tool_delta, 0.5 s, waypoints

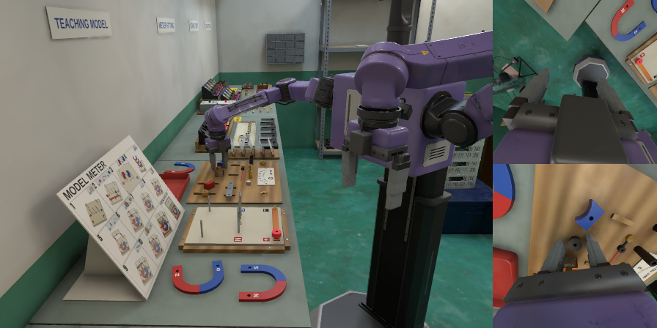R -123 535 1398, 1 100 0, 88 0 47, 42. L 218 281 599, 0 100 0, -49 0 87, 94. Base. Camera 558, -1 35 94, 100 2 0

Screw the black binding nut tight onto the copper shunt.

R500500501500500500458 L500500500 B500500500
